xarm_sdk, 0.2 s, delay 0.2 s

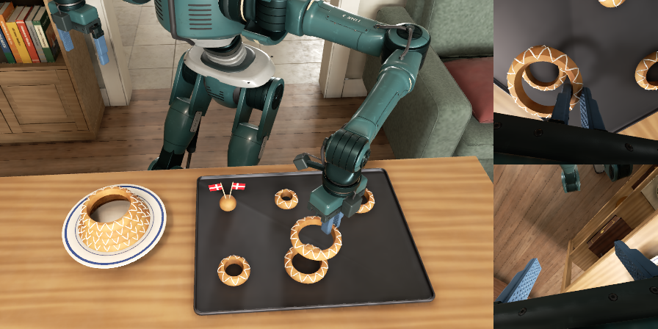R 317 -152 240, 0 0 -100, 0 100 0, 110. L 372 542 87, 0 1 -100, -94 34 0, 15. Base. Camera 904 663 802, -59 -36 -72, -52 86 0
right.set_servo_cartesian([317.5, -152.0, 239.5, -180.0, 0.0, 180.0])
right.set_gripper_position(850)
left.set_servo_cartesian([372.0, 542.5, 87.0, -180.0, 0.5, -109.8])
left.set_gripper_position(119)
base.move(0.0, 0.0, 0.0)

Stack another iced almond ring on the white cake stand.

right.set_servo_cartesian([317.4, -152.0, 239.5, -180.0, 0.0, 180.0])
left.set_servo_cartesian([413.2, 447.8, 110.2, -179.8, 0.3, -109.9])
left.set_gripper_position(75)
